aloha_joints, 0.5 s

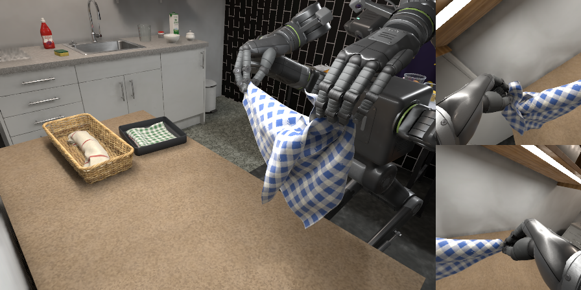R joints 120 6 -68 82 47 -99 94, 586 46 406, 46 26 -85, 85 -42 33, 0, tips 14 40 125, 21 50 125, 4 47 125, -13 47 122, -28 49 110. L joints 128 45 -71 81 70 -91 44, 588 286 439, 29 -6 -96, -94 -19 -27, 0, tips 17 -52 122, 21 -69 125, 4 -62 125, -12 -62 121, -28 -64 110. Torso joints 195. Base. Camera 937 552 603, -42 -76 -50, -88 47 4
[2.229, 0.785, -1.238, 1.413, 1.224, -1.595, 0.769, 0.00, 0.017, -0.052, 0.122, 0.021, -0.069, 0.125, 0.004, -0.062, 0.125, -0.012, -0.062, 0.121, -0.028, -0.064, 0.110, 2.091, 0.113, -1.185, 1.423, 0.822, -1.736, 1.634, 0.00, 0.014, 0.040, 0.125, 0.021, 0.050, 0.125, 0.004, 0.047, 0.125, -0.013, 0.047, 0.122, -0.028, 0.049, 0.110, 0.195, 0.000, 0.000, 0.000]

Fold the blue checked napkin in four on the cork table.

[2.193, 0.849, -1.228, 1.472, 1.239, -1.567, 0.745, 0.00, 0.016, -0.060, 0.119, 0.021, -0.066, 0.124, 0.004, -0.058, 0.124, -0.012, -0.062, 0.122, -0.028, -0.064, 0.109, 2.300, -0.086, -1.310, 1.049, 0.951, -1.769, 1.383, 0.00, 0.017, 0.057, 0.119, 0.020, 0.039, 0.122, 0.005, 0.043, 0.123, -0.013, 0.047, 0.122, -0.028, 0.049, 0.110, 0.196, 0.000, 0.000, 0.000]
